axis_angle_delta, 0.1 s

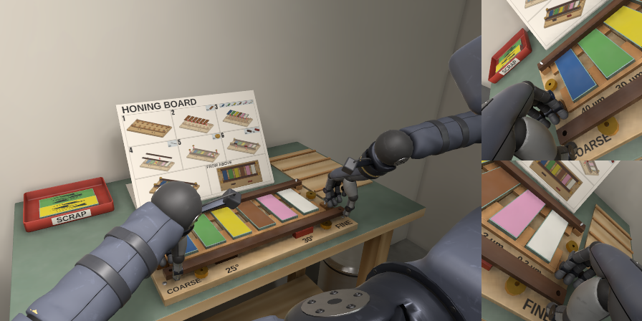R 482 -147 36, 0 0 -100, 100 7 0, 34, tips 15 23 124, 21 71 126, 4 72 126, -12 72 122, -28 74 109. L 455 288 35, 0 0 -100, -100 -6 0, 33, tips 15 -23 124, 21 -71 125, 4 -71 125, -13 -72 122, -27 -74 109. Base. Camera -68 403 496, 82 -41 -41, -44 -90 1

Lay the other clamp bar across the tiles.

right position: 0.0 0.0 -0.6; gripper: 3.4; thumb: 0.0 0.0 0.0; middle: 0.0 0.1 0.0; ring: 0.0 0.0 0.0; little: 0.0 0.0 0.0
left position: -0.1 0.0 -0.6; rotation: -0.07 -0.99 0.10 0.1; gripper: 3.3; thumb: 0.0 0.0 0.0; middle: 0.0 0.0 0.0; ring: 0.0 0.0 0.0; little: 0.0 0.0 0.0
base: 0.0 0.0 0.0
